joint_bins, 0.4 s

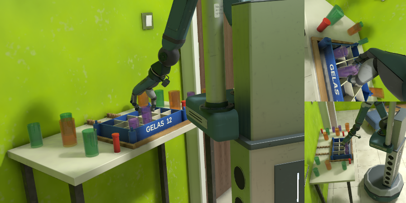R joints -43 13 142 -16 -29, 366 285 105, 28 -13 -95, 40 91 -1, 35, tips 15 22 124, 21 71 125, 4 72 125. Torso joints 612. Base. Camera -848 504 411, 96 -19 -22, -22 -97 -8

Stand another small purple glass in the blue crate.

128 145 128 111 128 53 128 128 128 128 128 128 128 128 128 128 128 128 128
